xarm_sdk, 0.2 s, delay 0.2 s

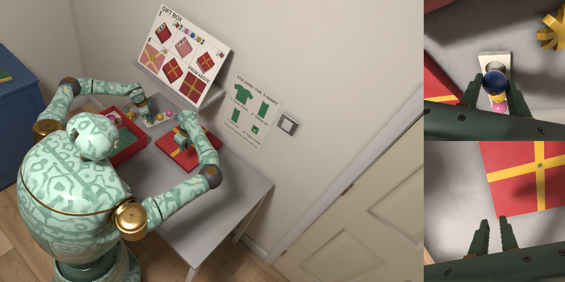R 546 -55 939, 0 1 -100, 100 1 0, 19. L 617 267 836, 29 -18 -94, 50 87 -1, 40. Base. Camera -160 -599 2097, 56 32 -77, 65 -74 16
right.set_servo_cartesian([545.6, -54.5, 938.6, 179.9, -0.4, 90.4])
right.set_gripper_position(145)
left.set_servo_cartesian([617.3, 266.7, 835.9, -179.6, 20.0, 150.3])
left.set_gripper_position(308)
base.move(0.0, 0.0, 0.0)

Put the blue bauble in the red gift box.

right.set_servo_cartesian([545.5, -54.5, 938.6, 179.9, -0.4, 90.4])
left.set_servo_cartesian([586.0, 287.1, 878.7, -179.5, 18.4, 146.0])
left.set_gripper_position(289)
base.move(-0.1, 0.1, 0.0)
